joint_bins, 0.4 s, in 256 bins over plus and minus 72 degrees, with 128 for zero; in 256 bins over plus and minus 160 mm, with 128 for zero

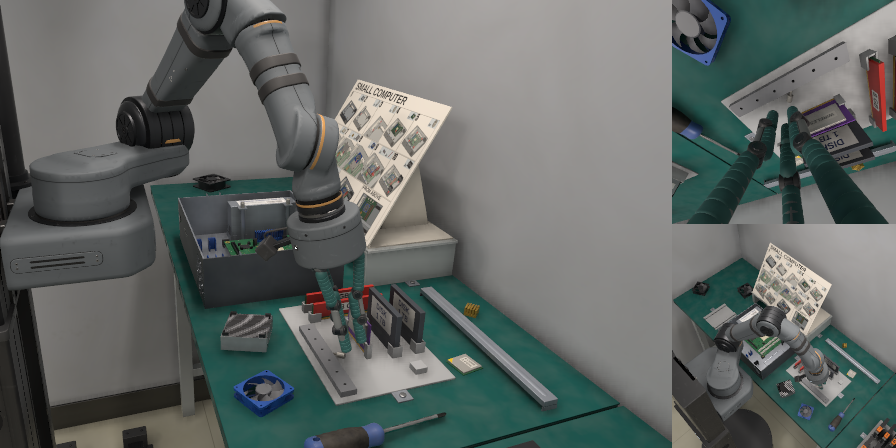R joints -39 104 37 107 14 33 -106, 407 -254 49, 23 -7 -97, -22 97 -12, 16. Torso joints 718. Base. Camera 102 -894 491, 37 86 -35, 93 -37 5

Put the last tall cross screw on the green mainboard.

127 129 129 129 129 127 128 39 128 128 128 128
